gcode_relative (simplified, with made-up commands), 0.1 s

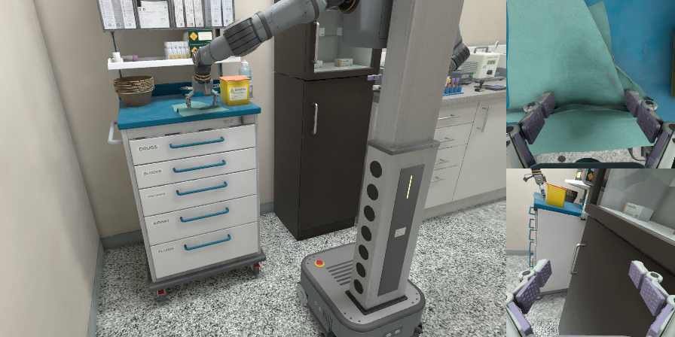R 477 -332 1024, 44 90 -7, 88 -40 26, 106. L 479 551 987, 38 1 -93, 2 -100 0, 100. Camera -858 805 1297, 86 -31 -41, -35 -94 -3

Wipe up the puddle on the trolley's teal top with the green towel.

T2 G91 G1 X3.6 Y-0.9 Z0.0 A0.2 B-0.4 C0.7 S99.0
